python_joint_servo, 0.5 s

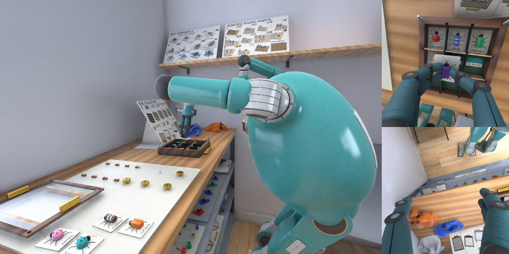R joints 138 116 -80 129 124 -109 -43, 291 -359 245, 0 0 -100, 0 100 0, 126, tips 0 -75 146, 12 74 147, -12 74 147. L joints 116 36 -76 93 -88 100 6, 483 20 92, 9 20 -98, 25 -95 -17, 12, tips 0 15 146, 12 -13 147, -12 -14 147. Torso joints 417. Base. Camera -43 822 299, 51 -84 -17, -86 -52 -3
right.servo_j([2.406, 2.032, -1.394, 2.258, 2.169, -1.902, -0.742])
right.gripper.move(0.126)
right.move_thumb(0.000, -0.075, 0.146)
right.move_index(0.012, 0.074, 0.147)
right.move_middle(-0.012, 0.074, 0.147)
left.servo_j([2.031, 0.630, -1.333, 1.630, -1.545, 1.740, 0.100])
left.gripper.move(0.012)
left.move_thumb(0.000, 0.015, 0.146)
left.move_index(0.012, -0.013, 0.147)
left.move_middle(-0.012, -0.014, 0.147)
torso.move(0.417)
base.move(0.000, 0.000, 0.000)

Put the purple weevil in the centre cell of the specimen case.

right.servo_j([2.406, 2.033, -1.395, 2.258, 2.170, -1.901, -0.743])
left.servo_j([2.008, 0.579, -1.360, 1.584, -1.589, 1.707, 0.096])
left.gripper.move(0.000)
left.move_thumb(0.000, 0.006, 0.142)
left.move_index(0.012, -0.005, 0.144)
left.move_middle(-0.012, -0.008, 0.145)
